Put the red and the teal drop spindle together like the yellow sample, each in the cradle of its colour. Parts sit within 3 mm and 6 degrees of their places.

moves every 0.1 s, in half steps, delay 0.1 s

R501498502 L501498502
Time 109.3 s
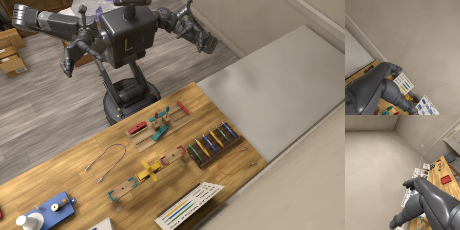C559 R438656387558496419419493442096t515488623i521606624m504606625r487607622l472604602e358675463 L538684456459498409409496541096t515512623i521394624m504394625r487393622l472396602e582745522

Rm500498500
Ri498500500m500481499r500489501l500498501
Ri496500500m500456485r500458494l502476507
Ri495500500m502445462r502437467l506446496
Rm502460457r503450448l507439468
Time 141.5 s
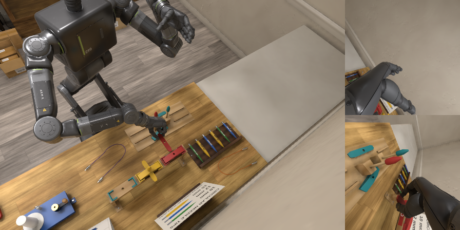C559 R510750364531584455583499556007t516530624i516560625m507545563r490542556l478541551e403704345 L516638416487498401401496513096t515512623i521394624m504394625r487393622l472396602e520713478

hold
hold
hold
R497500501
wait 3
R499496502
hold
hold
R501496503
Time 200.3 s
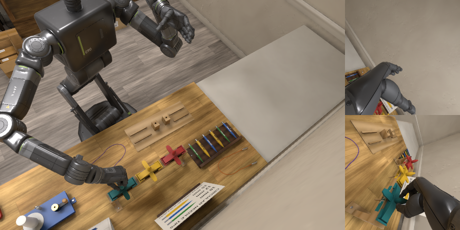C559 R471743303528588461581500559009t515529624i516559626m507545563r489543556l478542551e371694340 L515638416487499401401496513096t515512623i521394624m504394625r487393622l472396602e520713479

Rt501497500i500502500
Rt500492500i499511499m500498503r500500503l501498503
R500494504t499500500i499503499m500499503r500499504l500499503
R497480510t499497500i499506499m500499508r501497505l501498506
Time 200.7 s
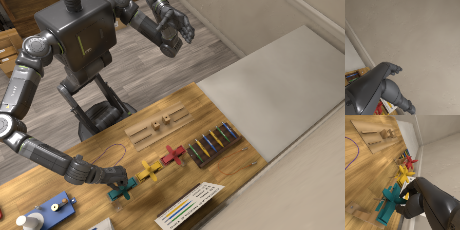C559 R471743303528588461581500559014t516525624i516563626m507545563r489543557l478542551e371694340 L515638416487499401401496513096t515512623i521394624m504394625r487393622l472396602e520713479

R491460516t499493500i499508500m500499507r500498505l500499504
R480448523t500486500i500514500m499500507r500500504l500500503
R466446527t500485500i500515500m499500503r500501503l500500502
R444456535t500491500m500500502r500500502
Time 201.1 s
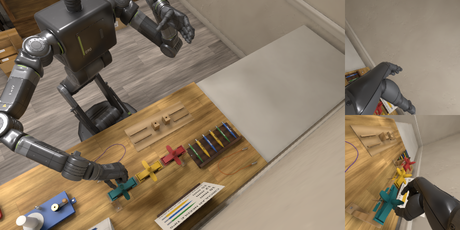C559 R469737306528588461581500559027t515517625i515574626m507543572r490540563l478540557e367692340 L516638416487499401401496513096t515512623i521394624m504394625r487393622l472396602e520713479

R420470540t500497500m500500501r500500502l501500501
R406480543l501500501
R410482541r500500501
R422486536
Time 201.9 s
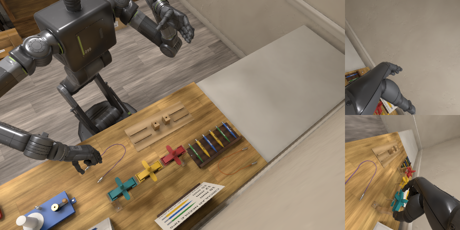C559 R439728319528588461581500559040t515509625i515584625m506543574r490541566l478539560e336680351 L515638416487499401401496513096t515512623i521394624m504394625r487393622l472396602e520713479

hold
hold
hold
hold
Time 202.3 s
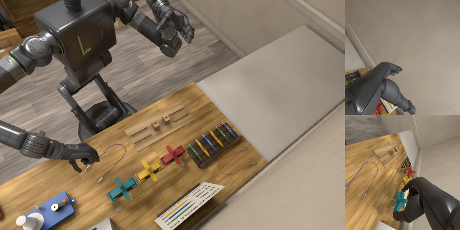C559 R438728320528588461581500559040t515509625i515584625m506543574r490541566l478539560e336680352 L515638416487499401401496513096t515512623i521394624m504394625r487393622l472396602e520713479

hold
hold
R500498500
hold
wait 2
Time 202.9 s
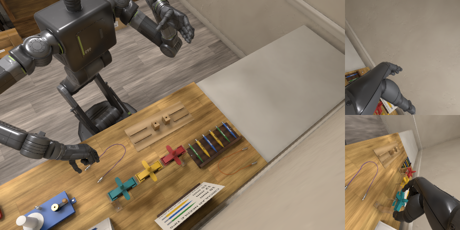C559 R438728319528588461581500559040t515509625i515584625m506543574r490541566l478539560e336680352 L515638416487499401401496513096t515512623i521394624m504394625r487393622l472396602e520713479

hold
hold
hold
hold
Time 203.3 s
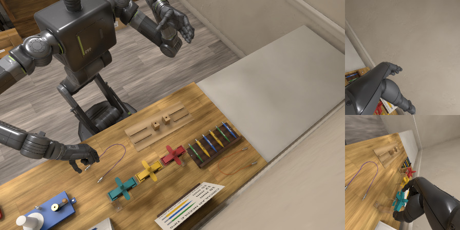C559 R438728319528588461581500559040t515509625i515584625m506543574r490541566l478539560e336680352 L515638416487499401401496513096t515512623i521394624m504394625r487393622l472396602e520713479

hold
hold
hold
hold
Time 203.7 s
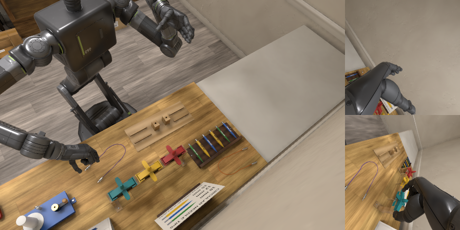C559 R438728319528588461581500559040t515509625i515584625m506543574r490541566l478539560e336680352 L515638416487499401401496513096t515512623i521394624m504394625r487393622l472396602e520713479

done
